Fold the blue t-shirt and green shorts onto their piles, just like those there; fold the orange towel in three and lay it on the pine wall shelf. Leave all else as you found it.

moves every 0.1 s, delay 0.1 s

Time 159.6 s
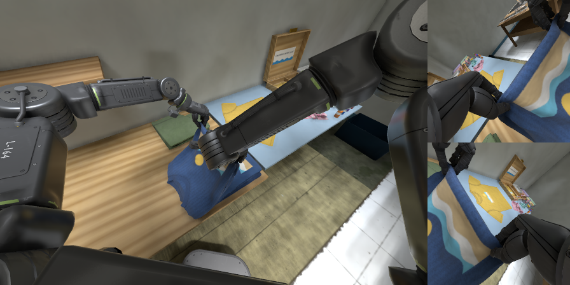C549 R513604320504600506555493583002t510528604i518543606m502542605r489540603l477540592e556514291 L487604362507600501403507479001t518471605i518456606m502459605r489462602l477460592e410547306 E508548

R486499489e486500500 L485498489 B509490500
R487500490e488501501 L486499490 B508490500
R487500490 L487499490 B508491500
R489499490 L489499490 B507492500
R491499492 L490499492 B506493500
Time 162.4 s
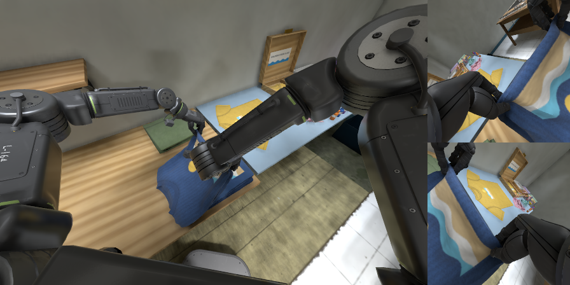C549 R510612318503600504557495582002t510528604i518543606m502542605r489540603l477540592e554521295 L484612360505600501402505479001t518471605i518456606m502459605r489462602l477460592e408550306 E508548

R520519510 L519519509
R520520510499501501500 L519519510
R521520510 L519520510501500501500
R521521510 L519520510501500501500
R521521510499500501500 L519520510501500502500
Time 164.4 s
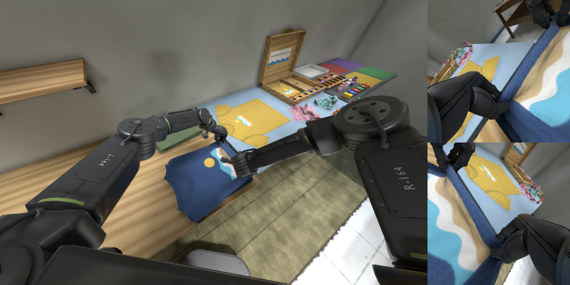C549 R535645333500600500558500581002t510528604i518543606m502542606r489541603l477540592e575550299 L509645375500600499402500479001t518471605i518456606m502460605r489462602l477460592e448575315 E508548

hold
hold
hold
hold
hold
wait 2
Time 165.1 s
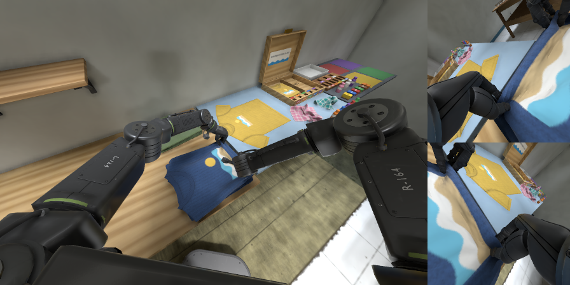C549 R536646334499600500558500581003t510528604i518543606m502543606r489541603l477540592e576551300 L510646376500600499402500478001t518471605i518456606m502459605r489462602l477460592e451576315 E508548

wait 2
R503501500t505528488i497482492r500498499l500501500 L502500499t498472488i497519491l500499500
R503501501t504518493i499492496m501500498r499505500l498506501 L503499499t497483493i499510496m502500498r499493501l498494501
R504500502t503500499i500509500m501512500r500513501l498516502 L504499500t495501498i500491500m501487500r499483501l497484501
R504500503t502489500i500519501m501517500r499520499l500524500 L504499500t494513500i499483499m501479500r500476500l498477500
R504499503t502485500i499520499m501514499r501515499 L504499500501500500500t494515500i499482498m501481499r500484500l501482499
R503499502t501485500i498516498m501512499r501508498l502510498 L503498499t495515501i498485498r501491499
R502498501t500488500i499506499m500506500r501506499l501504499 L503497498t496511500i499494500m501495500r501495499l502495499
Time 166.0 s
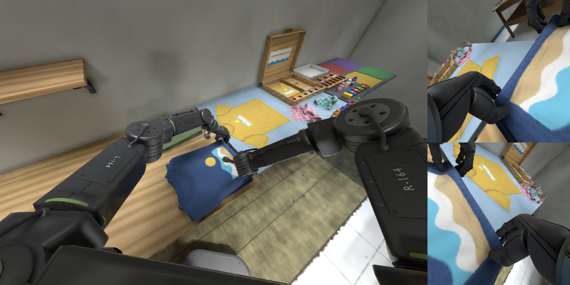C549 R537646335500600500558500581025t513521604i519559606m503558605r488558603l476561593e576551299 L511646376500600500402500478026t514479604i518441606m503441605r489440603l475439593e452576314 E508548

R501498501t500492500i500501500 L502497498t497508499i500499500
R502498502 L503497499t498505499
R502498502t500498500i500498500 L503498499t499503500
R502498502t499500500i500499500 L503498499t501499501
R502498502t500502500 L503498498t502495501
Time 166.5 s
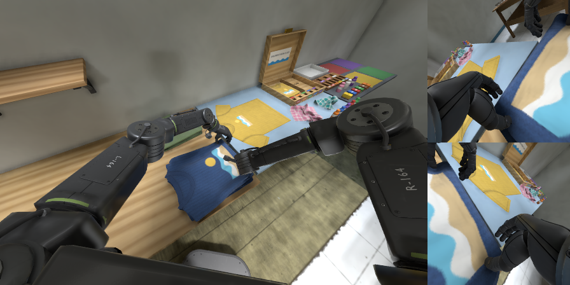C549 R538645336500600500558500581042t513510604i518564605m503564605r489564602l477565592e577551299 L512646377500600500402500478042t511491604i518436605m504436605r490436602l477435592e453576314 E508548

R502498502t500505501 L503497499
R502499502 Lt501495500i500501500
Rt500504500 L502498498
R501498500 L502496498
R501489500 L504485499t500499500
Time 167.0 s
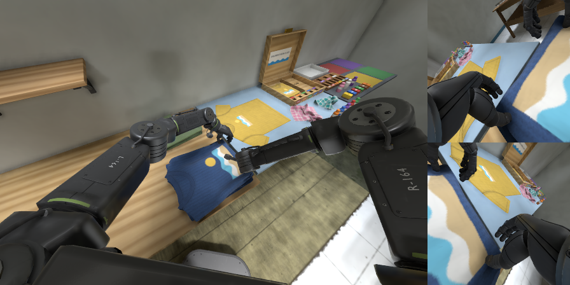C549 R538645337500600500558500581038t513514605i518564605m503564605r489564602l477565592e577550298 L513645377500600500402500478037t512486604i518436605m504436605r490436602l477434592e455576314 E508548

R503478501e504484497 L505472501e502482504
R505469502e507477495 L505461501500498500500
R506463503e509473493 L503456501501496499500
R509461502502496499500e512472490 L498455500502490497500
R512459501503491498500 L492455498503484496500
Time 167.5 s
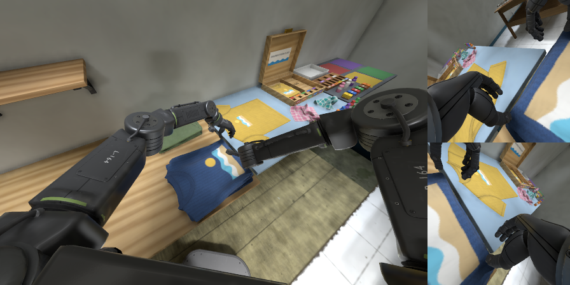C549 R540637338500600500558500581036t513515604i518564605m503564605r489564602l477565592e580544297 L515635378500600500403500477036t512485604i518437605m504436605r490436602l477434592e453569316 E508548

R516459497505487497500 L484455496503480495500
R520459493506485497500e534476475 L478456493503478494500
R526460489506484497500e544483468 L471460491503478494500
R529462485506484497500e550492462 L465464489502478494500
R531466483506485498500e554502456 L460470487502479494500e467451484
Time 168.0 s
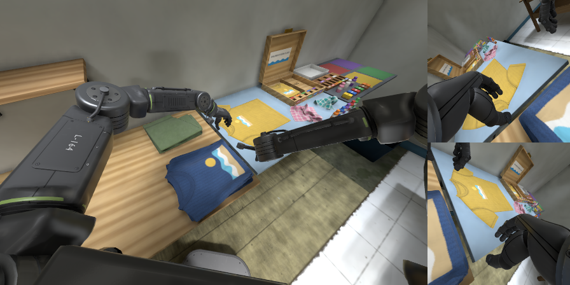C549 R547620337502600507543492590036t513515604i518564605m503564605r489564602l477565592e592533288 L509617377506600506413508452036t512485604i518437605m504436605r490435602l477434592e436549316 E508548

R532470482506487498500e554510452 L458475486502480494500e470456482
R531474482505488498500e550516451 L457481486502483495500e472464481
R528479484504490498500e541517454 L461486486501486496500e471477483
R519486488503493498500e526513468 L472492489500490497500e477491488
hold
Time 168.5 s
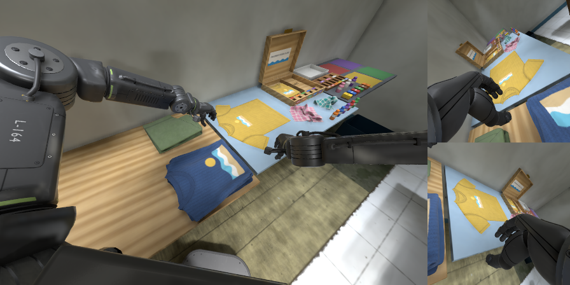C549 R560608331503599515525484596036t513515604i518564605m503564605r489564602l477565592e613536268 L492607373511599513430517431036t512485604i518437605m504436605r490435602l477434592e422530308 E508548

hold
hold
hold
hold
hold
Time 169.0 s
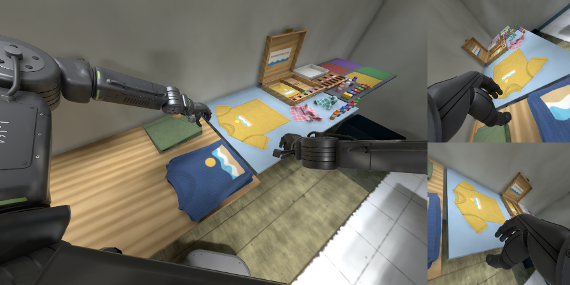C549 R563606330504598517522483596036t513515604i518564605m503564605r489564602l477565592e617537264 L489606372512599512433517427036t512485604i518437605m504436605r490435602l477434592e419529306 E508548

hold
L500500498
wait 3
E502505
E506518
E509530
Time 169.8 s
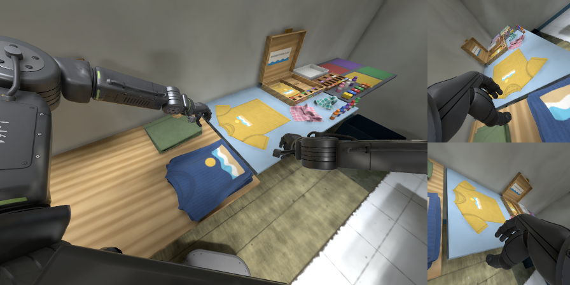C549 R563606330504598517522483596036t513515604i518564605m503564605r489564602l477565592e617537264 L489606372512599512433517428036t512485604i518437605m504436605r490435602l477434592e419529307 E508548

E509529
hold
hold
hold
hold
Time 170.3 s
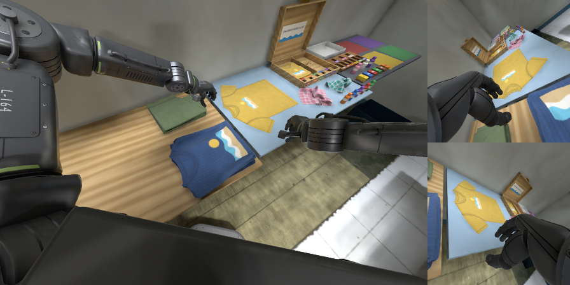C556 R566604329505598517525483595036t513515604i518564605m503564605r489564602l477565592e618535261 L494603373512599512431517430036t512485604i518437605m504436605r490435602l477434592e422527311 E510555

hold
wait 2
B499503504
B497511515
R498499499 B493522529
B489533542
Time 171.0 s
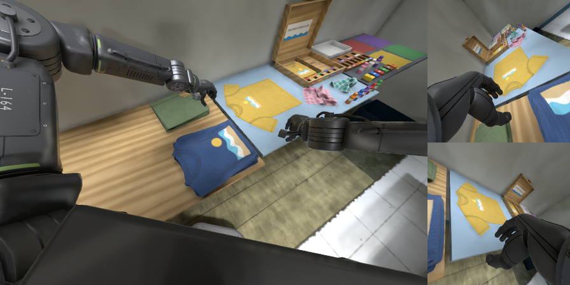C556 R566604328504598517525483595036t513515604i518564605m503564605r489564602l477565592e617535259 L493603373512599512430517430036t512485604i518437605m504436605r490435602l477434592e422527312 E510555

B486542553
B483549563
B480554570
B479557575
B478559577
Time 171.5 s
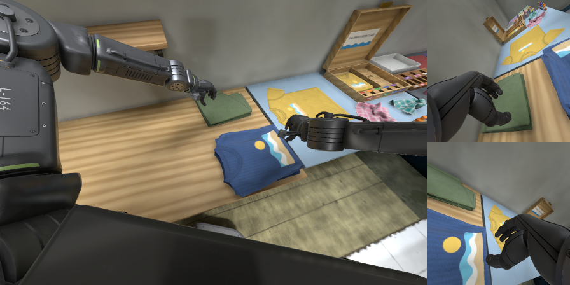C556 R566604328505598517525483595036t513515604i518564605m503564605r489564602l477565592e622535257 L494603373512599512431517430036t512485604i518437605m504436605r490435602l477434592e427527312 E510555

B478558577
B479556573
B482551568
B484545559
B487537549
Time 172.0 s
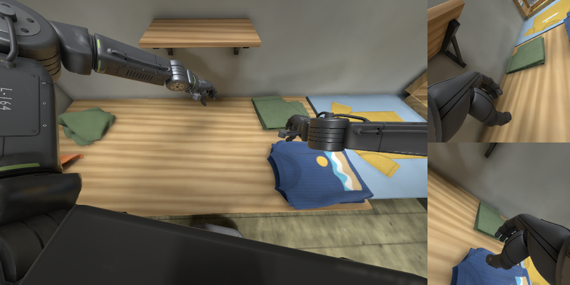C556 R567603328505598517525483595036t513515604i518564605m503564605r489564602l477565592e623535258 L495603373513598512431518430036t512485604i518437605m504436605r490435602l477434592e428527313 E510555

B491529536
B495518523
B498508511
B503507510
B510516521
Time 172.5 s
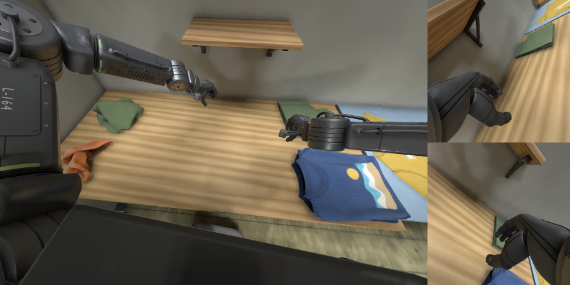C556 R567603329505598517525483595036t513515604i518564605m503564605r489564602l477565592e619535260 L495603373513598512431517430036t512485604i518437605m504436605r490435602l477434592e424527311 E510555

B516529537
B522540552
L490502503500500499500 B526549562
B529554569
B529556572
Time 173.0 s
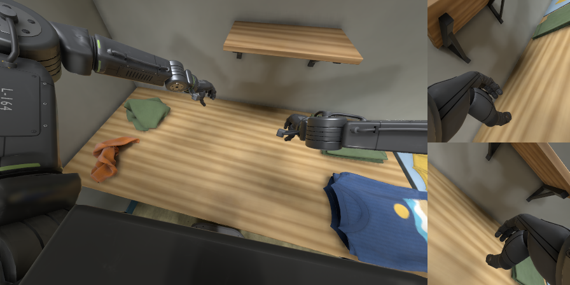C556 R566604329505598517525483595036t513515604i518564605m503564605r489564602l477565592e620535256 L493604373512599512431517430036t512485604i518437605m504436605r490435602l477434592e426527310 E510555

L502497495 B529555572
B527552568
B524546559
B519537547
B514525533
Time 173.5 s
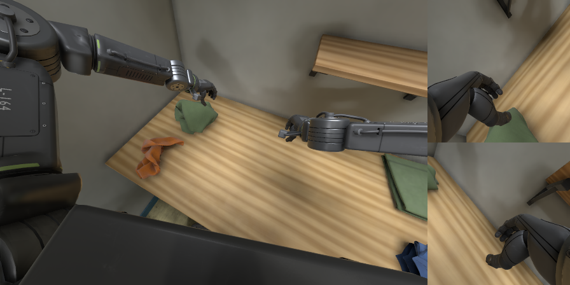C556 R567603328505598517525483595036t513515604i518564605m503564605r489564602l477565592e621535256 L494604373512598512431517430036t512485604i518437605m504436605r490435602l477434592e426527310 E510555

B508513518
hold
hold
hold
hold
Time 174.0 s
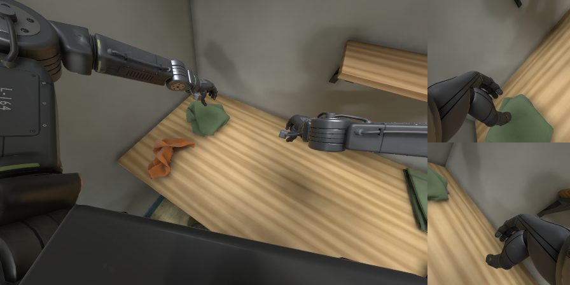C556 R566604328504598517525482595036t513515604i518564605m503564605r489564602l477565592e617535261 L494603373512598513430517430036t512485604i518437605m504436605r490435602l477434592e421527311 E510555

hold
hold
hold
hold
hold
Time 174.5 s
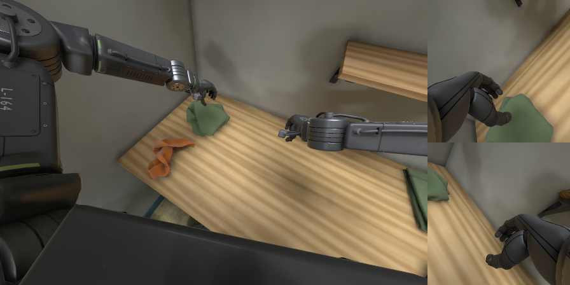C556 R566604328505598517525483595036t513515604i518564605m503564605r489564602l477565592e618535261 L494604373512599512430517430036t512485604i518437605m504436605r490435602l477434592e422527311 E510555

hold
hold
L495500502500496500500t500504500i500496500m500497500r500497500l500496500e496507501
L490500505499491500500t500510500i500490500m500491500r500491500l500491500e491513501
L486501509498487501500e488518501
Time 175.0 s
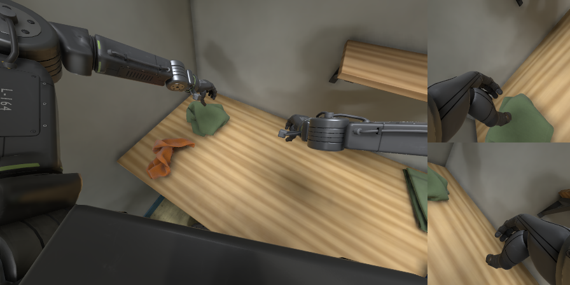C556 R566604329505598517525483595036t513515604i518564605m503564605r489564602l477565592e618535261 L494604374512599512432517429039t512486604i518435605m504434605r490434602l477432592e421528311 E510555

L483502512498485501500e489521502
L481504514498483501500l500498500e491520502
L480506516498481501500e494520503
L479507517498479501500e499517504
L479508519498479502500
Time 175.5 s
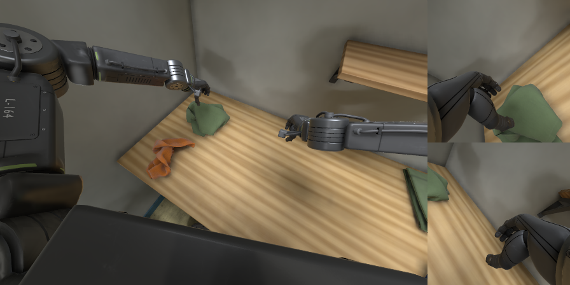C556 R566604329505598517525483595036t513515604i518564605m503564605r489564602l477565592e618535261 L486605379508599511450513414055t512495604i518427605m504427605r490427602l476424591e417535311 E510555

L478510520498478502500
L478511520497478502500
L479512520497478501500e509517507
L479514520496478501500
L479516521496479501500
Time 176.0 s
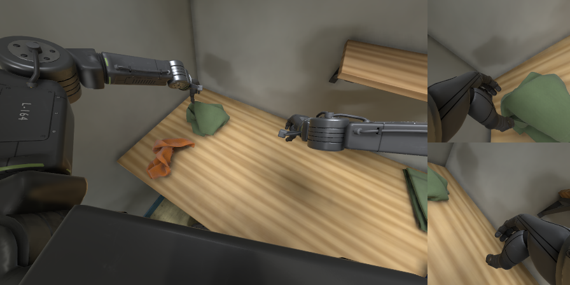C556 R566603329505598517525483595036t513515604i518564605m503564605r489564602l477565592e618535261 L477610388502600508480508402055t512495604i518427605m504427605r490427602l476424592e419540313 E510555

L481518521496480500500
L483518520497481500500
L484519519497482500500
L486518517497484501500
L488516515497486501500
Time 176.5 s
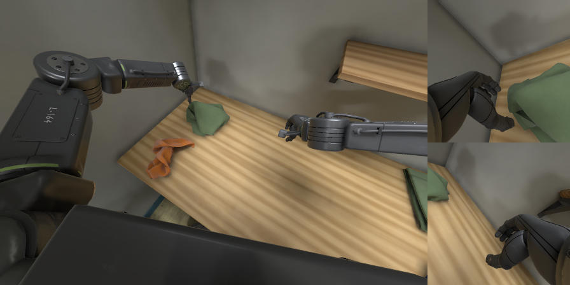C556 R566603328505598517525483595036t513515604i518564605m503564605r489564602l477565592e618535261 L469618397501600502508502400055t512495604i518427605m504427605r490427602l476424592e425547317 E510555

L492511510
hold
hold
hold
hold
hold
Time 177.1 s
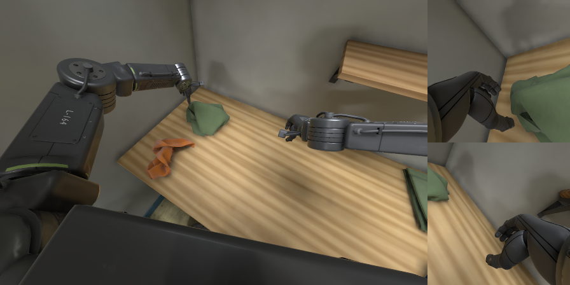C556 R566603328505598517525483595036t513515604i518564605m503564605r489564602l477565592e618535261 L467622401500600500518500402055t512495604i518427605m504427605r490427602l476424592e430551318 E510555

hold
L500499500
hold
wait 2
L499505499
L499511499
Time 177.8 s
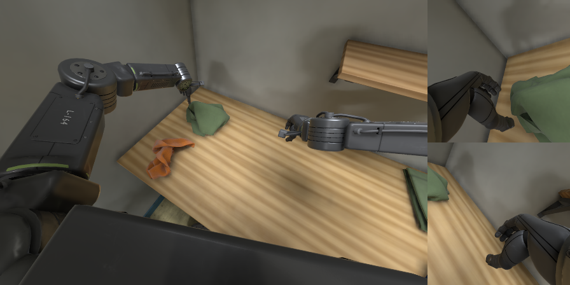C556 R566603328505598517525483595036t513515604i518564605m503564605r489564602l477565592e618535261 L467622401500600500518500402055t512495604i518427605m504427605r490427602l476424592e430551318 E510555

L499518500
L499521501
L498524501
L499525500
L498525500e513516502
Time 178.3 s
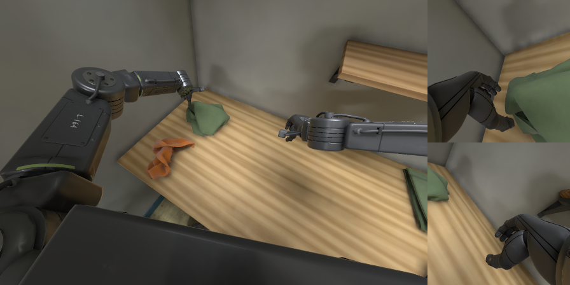C556 R566603328505598517525483595036t513515604i518564605m503564605r489564602l477565592e618535261 L467630402500600500518500402055t512495604i518427605m504427605r490427602l476424592e432556319 E510555

L498524501
L498522500
L499518500
L499512499
hold
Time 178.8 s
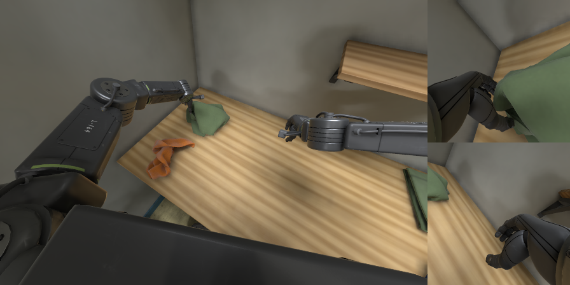C556 R566604328505598517525483595036t513515604i518564605m503564605r489564602l477565592e618535261 L466639402500600500518500402055t512495604i518427605m504427605r490427602l476424592e436562319 E510555

hold
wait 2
Lt500495500i500507500m500505500r500505500l501505500
hold
Lt500495500m500505500r500505500l500504500
Lt500495500i500505500m500505500r500505500l500504500
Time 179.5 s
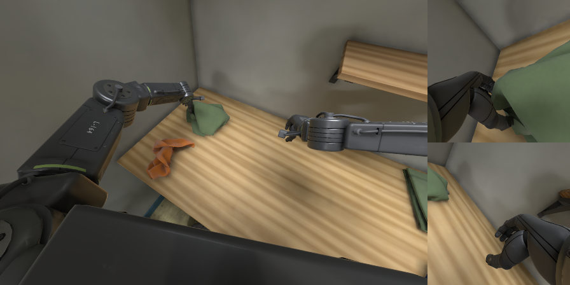C556 R566604328505598517525483595036t513515604i518564605m503564605r489564602l477565592e618535261 L466641402500600500518500402048t512492604i518432605m504430605r490430602l477429592e437564319 E510555

Lt500496500i500505500m500505500r500505500l500505500
Lt500496500m500505500r500505500
Lt500496500i500504500m500505500r500505500l500504500
Lt500496500i500504500m500505500r500505500l500504500
Lt500496500i500504500m499505500r500505500l500504500
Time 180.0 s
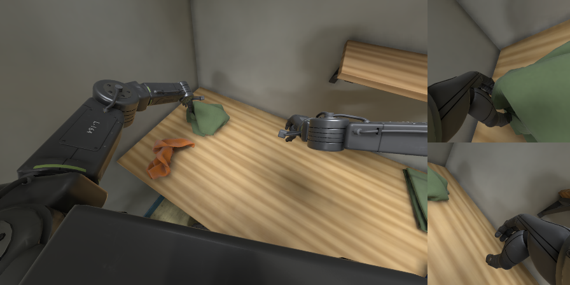C556 R566604328505598517525483595036t513515604i518564605m503564605r489564602l477565592e618535261 L466641402500600500518500402035t513486605i518438605m504438605r490437602l477435592e437564319 E510555

Lt500496500i500504500m499505500r500505500l500504500
Lt500495500i500504500m500505500r500504500l500505500
Lt500495500i500504500m500505500r500505500
Lt500495500i500504500m500505500r500504500l500505500
Lt500495500i500504500m500505500r500504500l500505500
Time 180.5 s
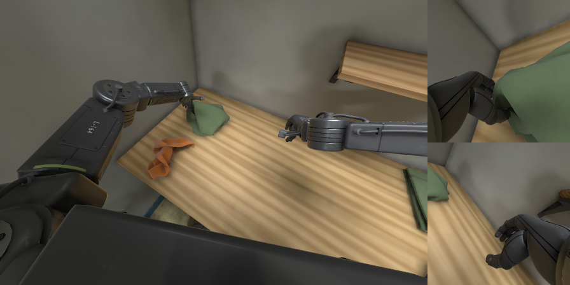C556 R566604328505598517525483595036t513515604i518564605m503564605r489564602l477565592e618535261 L466641402500600500518500402022t513480605i518444605m503445605r490445602l477442592e437564319 E510555

Lt500495500i500504500m500506500r500505500l500505500
Lt500495500i500504500m500506500l500505500
Lt500495500i500504500m500506500r500505500l500505500
Lt500494500i500504500m500506500r500505500l500505500
Lt500494500i500505500m500506500r500505500l500505500
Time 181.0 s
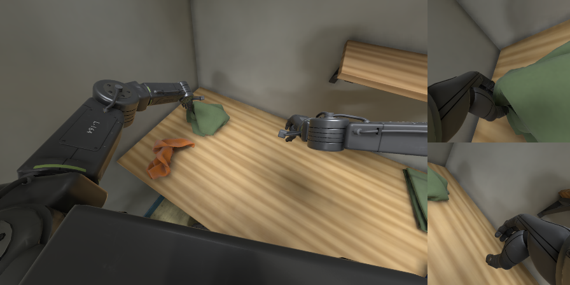C556 R566604328505598517525483595036t513515604i518564605m503564605r489564602l477565592e618535261 L466641402500600500518500402009t513473605i518450605m503454606r490451602l477449592e437564319 E510555

Lt500494500i500505500m500506500r500505500l500505500
Lt500494499i500505500m500505499r500505500l500505500
Lt500493499i500506499r500505500l500506500
Lt500492499i499507498r500504500
Li499507498
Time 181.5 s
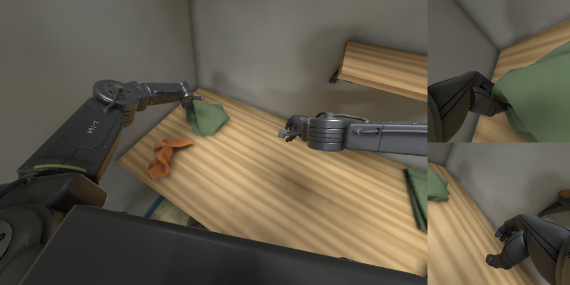C556 R566604328505598517525483595036t513515604i518564605m503564605r489564602l477565592e618535261 L466641402500600500518500402000t512468605i518454606m503461605r489459602l477457592e437564319 E510555

Lt501494499i499503499
Lt502485495i499509497m501504498
Lt503476489i498514494m501506496
Lt505469484i498518492m501508495
hold
Lt505471485
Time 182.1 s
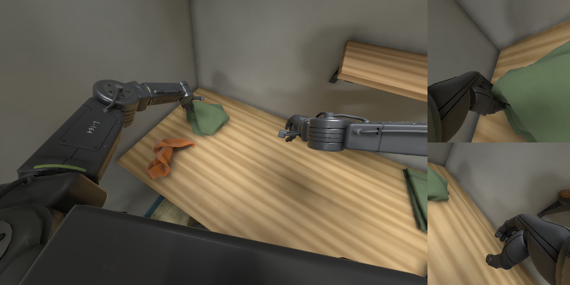C556 R566604328505598517525483595036t513515604i518564605m503564605r489564602l477565592e618535261 L466641402500600500518500402000t511465605i516453607m503463604r489461602l477460592e437564319 E510555

hold
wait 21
L501492497
L502485496501500500500
L503478494501501500500
L504475492502501500500
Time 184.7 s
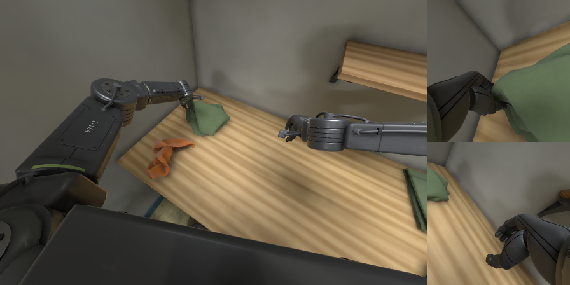C556 R566604328505598517525483595036t513515604i518564605m503564605r489564602l477565592e618535261 L466639402500600500518500402000t513465605i519453607m505463604r489461602l477460592e436562319 E510555

L504472491502502500500
L505471490502502500500
Re499499501 L506469489502502500500e489478498
L507468487502503500500e490476498
L508467486502504500500
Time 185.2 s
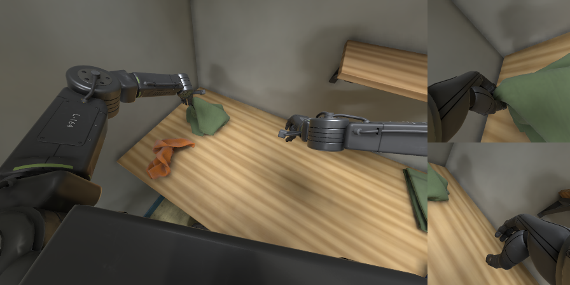C556 R566604328505598517525483595036t513515604i518564605m503564605r489564602l477565592e618535261 L469628399500600503515503401000t513465605i519453607m505463604r489461602l477460592e430554318 E510555

L508468485503506500500
L508469484503506500500
L509469483504507500500
L510470483504506500500
L510472483504506500500
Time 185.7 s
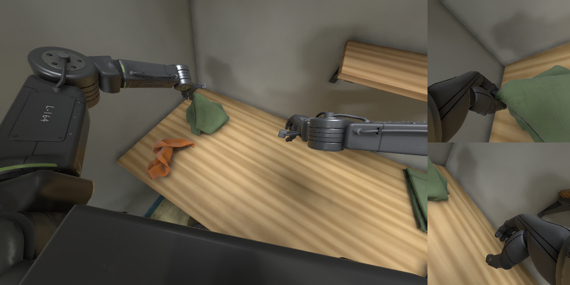C556 R566604328505598517525483595036t513515604i518564605m503564605r489564602l477565592e618534261 L472615393500600508508508401000t513464605i519453607m505463604r489461602l477460592e424545316 E510555

L510474483503506500500
L510476484503506500500e494485495
L509478484502505500500
L507482486502504500500
L505487490
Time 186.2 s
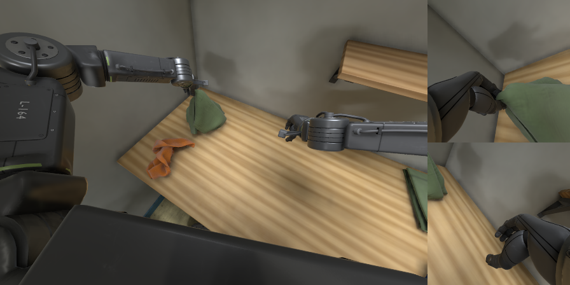C556 R566604328505598517525483595036t513515604i518564605m503564605r489564602l477565592e618534261 L477604387501599513499513401000t513464605i519453607m505463604r489461602l477460592e419538313 E510555

hold
hold
hold
hold
hold
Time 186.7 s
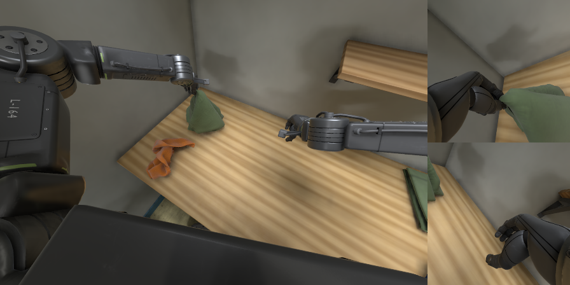C556 R566604328505598517525483595036t513515604i518564605m503564605r489564602l477565592e618534261 L478601385501599514497514401000t513464605i519453607m505463604r489461602l477460592e418536312 E510555

hold
hold
hold
hold
hold
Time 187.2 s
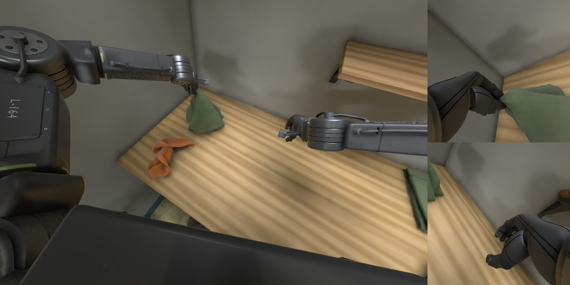C556 R566604328505598517525483595036t513515604i518564605m503564605r489564602l477565592e618534261 L478601385501599514497514401000t513464605i519453607m505463604r489461602l477460592e418536313 E510555

hold
R500500497501497500500e504506496 L503493495501502500500
R501500496501494500500e507510491 L506486491502504500500
R501501495502491500500e509514487 L509480488503505500500
R502501494502490500500e510514484 L511477485503506499500
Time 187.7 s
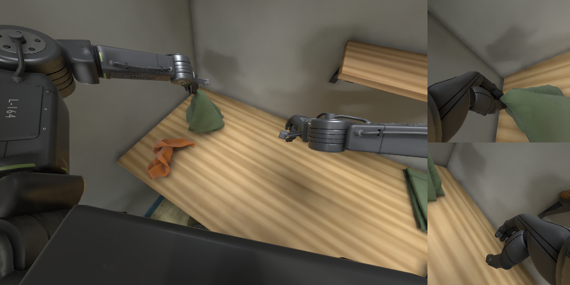C556 R566604328504598517523482596036t513515604i518564605m503564605r489564602l477565592e619536259 L479600384501599515496515401000t513464605i519453607m505463604r489461602l477460592e418536312 E510555

R502502494502489500500e510517483 L513475484503507499500
R502502494502488500500e512519480 L514474484503508499500
R502503494502487500500e512521478 L514472483504508499500
R503503493503487500500e511518477 L515472482504508499500
R503504492503486501500e509516476 L517470480505509499500
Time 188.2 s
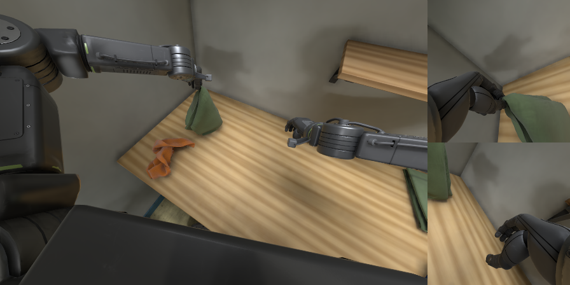C556 R567605326501598520507480598036t513515604i518564605m503564605r489564602l477565592e624543251 L484590378504598519486520403000t513463604i519453607m505463604r489461602l477460592e416531310 E510555

R502504492503486501500 L518469480505509499500
R501505492503485501500 L519468479505510499500
R501504493503485500500e506511480 L519468479504510499500
R501505493503484500500 L520468478504510499500
R502505493503484500500 L520468478505510499500
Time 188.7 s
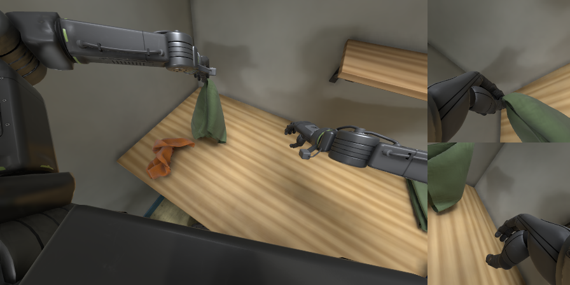C556 R568606324496597524487476596036t513515604i518564605m503564605r489564602l477565592e627548242 L492577371508596525474527407000t513463604i519453607m505463604r489461602l477460592e414526307 E510555

R502505492504484501500 L520468478505510498500e500487494
R501505492504484501500 L520468478506511497500e500487494
R500506492504484502500e503507486 L521468477506511496500
R500507492504485502500e502508488 L521469477506510496500
R500507493504485503500e501508489 L521470478506510496500
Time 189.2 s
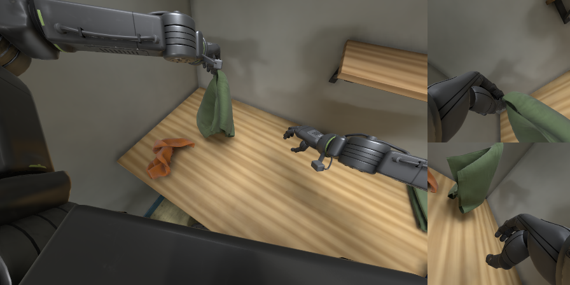C556 R568609321489596527465471589036t513515604i518564605m503564605r489564602l477565592e628551234 L501564362514594531461535415000t513463604i519453607m505463604r489461602l477460592e414521305 E510555

R500507493504485503500e501505492 L520472479506510496500
R500507494504486503500e501503495 L520473479506510496500
R500506494504486502500e501500498 L519474480506510496500
R500506494504487502500e500498501 L519475480505509496500e503495499
R500506494504488502500e500500501 L518476481505509496500e504494498
